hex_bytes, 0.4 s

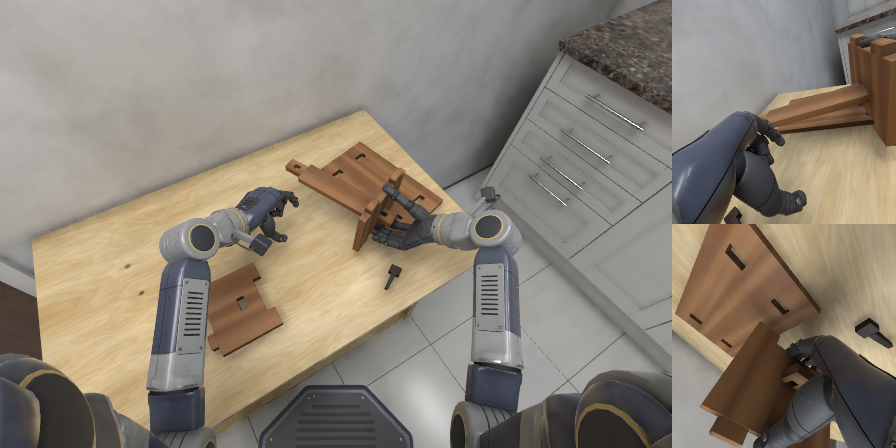R 100 568 411, -82 -3 58, -3 100 2, 96, tips 16 -15 122, 21 109 123, 4 108 125, -12 108 121, -28 103 103. L -102 583 388, 38 90 21, -29 32 -90, 42, tips 15 -7 124, 15 -86 126, 6 -44 74, -10 -40 65, -21 -39 60. Base. Head 0 57. Camera 689, 0 84 54, 100 0 0

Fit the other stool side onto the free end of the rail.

59880269580666482F07580080080080080080080080080080080080080080080067ECC871480B601A3C8FE800800800800800800800800800800800800800800800800800800800800
